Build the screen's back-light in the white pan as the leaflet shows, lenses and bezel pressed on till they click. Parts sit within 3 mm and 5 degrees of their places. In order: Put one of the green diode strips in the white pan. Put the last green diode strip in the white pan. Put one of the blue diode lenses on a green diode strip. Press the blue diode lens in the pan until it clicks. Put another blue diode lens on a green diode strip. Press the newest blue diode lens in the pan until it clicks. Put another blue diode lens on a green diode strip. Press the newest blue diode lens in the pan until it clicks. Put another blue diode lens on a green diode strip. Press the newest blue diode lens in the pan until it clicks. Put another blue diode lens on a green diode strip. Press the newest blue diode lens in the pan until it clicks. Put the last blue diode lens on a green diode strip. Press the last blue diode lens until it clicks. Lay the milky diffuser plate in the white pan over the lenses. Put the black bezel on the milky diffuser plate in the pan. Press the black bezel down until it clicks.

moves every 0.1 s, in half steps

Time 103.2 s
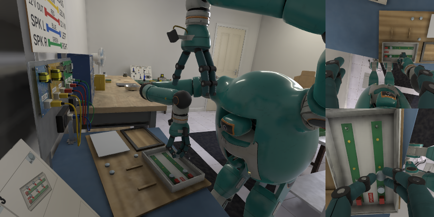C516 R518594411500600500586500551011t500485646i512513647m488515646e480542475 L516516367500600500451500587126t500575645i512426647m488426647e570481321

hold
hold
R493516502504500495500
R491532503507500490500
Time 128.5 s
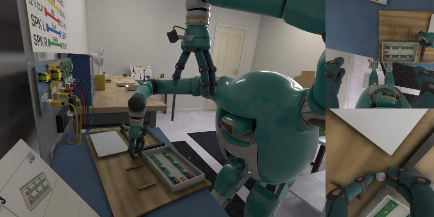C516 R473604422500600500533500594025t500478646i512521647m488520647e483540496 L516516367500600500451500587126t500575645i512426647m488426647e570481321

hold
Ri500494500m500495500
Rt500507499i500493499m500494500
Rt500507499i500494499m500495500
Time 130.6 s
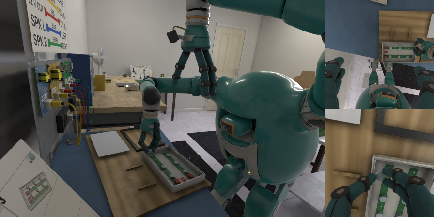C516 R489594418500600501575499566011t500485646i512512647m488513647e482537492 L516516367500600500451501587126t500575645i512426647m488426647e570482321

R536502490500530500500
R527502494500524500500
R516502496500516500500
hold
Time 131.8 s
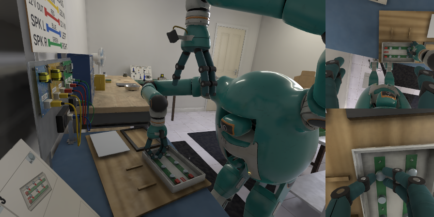C516 R495601417500600501586500551011t500485646i512512647m488513647e482542490 L516516367500600500451501587126t500575645i512426647m488426647e570482321

R500508500
R500506500
hold
hold
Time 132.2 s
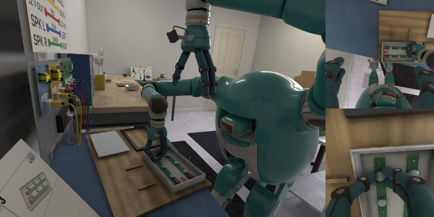C516 R496603417500600500586500551011t500484646i512512647m488513647e482542490 L516516367500600500451500587126t500575645i512426647m488426647e570482321

Rm500499500
Rt500501500
Rt500499500i500501500m500501500
Rt500498500i500503500m500502500
Rt500497500i500503500m500503500
Ri500503500m500503500
Ri500503500
Ri500502500
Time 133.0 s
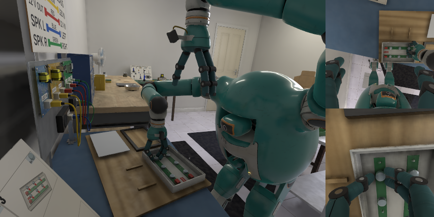C516 R496603417500600500586500551018t500482646i512516647m488517647e482542490 L516516367500600500451501587126t500575645i512426647m488426647e570482321

R500498500
R500486500
R502476501
R516480509
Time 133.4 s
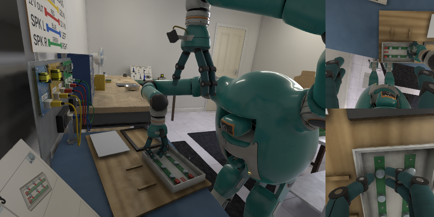C516 R496599417500600500586500551018t500481646i512517647m488517647e481541490 L516516367500600500451501587126t500575645i512426647m488426647e570482321

R529492515
R521506513
R509516505
R502520501
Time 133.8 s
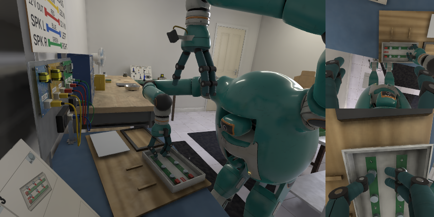C516 R499600419499600500586501551018t500482645i512517647m488517647e482541492 L516516367500600500451500587126t500575645i512426647m488426647e570482321

R502522501
R504522501
hold
hold
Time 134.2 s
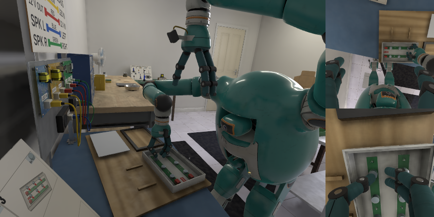C516 R499601418498600499586502551016t500484644i512517647m488517647e482542492 L516516367500600500451500587126t500575645i512426647m488426647e570482321

R503506503t500487502i500509500m500509500
R503490503t500476502i500517500m500518500
R495470503t500464500i500524500m500525500
R484456505t500468499i500527500m500527500
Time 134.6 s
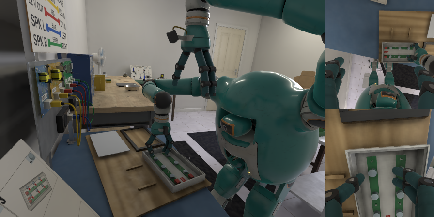C516 R499596419500600500586500551062t500456646i512535647m488536647e482540492 L516516367500600500451501587126t500575645i512426647m488426647e570482321

R454462519t500475499i500528500m500528500
R424476535t500479500i500526500m500526500
R407488543t500483501i500522500m500526499e515468553
R403498543i500514500
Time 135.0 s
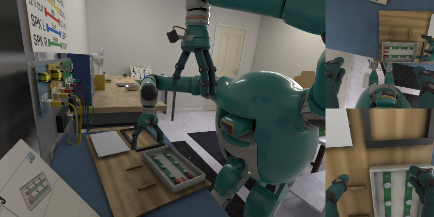C516 R482592427500600500586500551121t500430646i512566647m488569647e484534500 L516516367500600500451500587126t500575645i512426647m488426647e570482321

R400500545t500495500i500511499
R402500545t500496499
R402500545
R403502543
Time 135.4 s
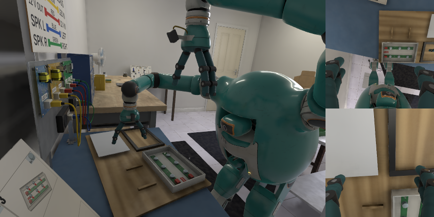C516 R461592436501600500586499551126t500425645i512574647m488574646e486531506 L516516367500600500451500587126t500575645i512426647m488426647e570482321

R403502543
R405502544
R419500538t500501500
R432500529
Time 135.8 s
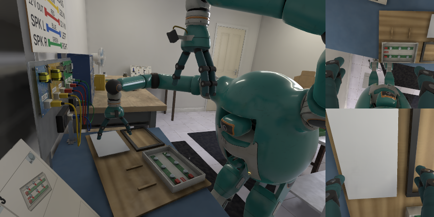C516 R442592445501600500586499551126t500425645i512574647m488574646e486532506 L516516367500600500451501587126t500575645i512426647m488426647e570482321

R449500524
R464500516
R481500509
hold
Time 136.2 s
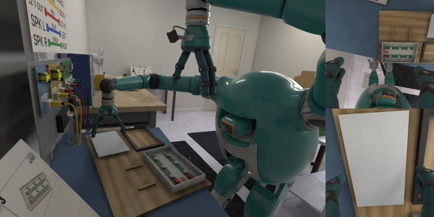C516 R435592448501600500586499551126t500425645i512574647m488574646e485533503 L516516367500600500451501587126t500575645i512426647m488426647e570482321

hold
hold
Rt500498499i500501499m500501499
Rt500491496i500509496m500509496
Rt500481488i500519489m500519489
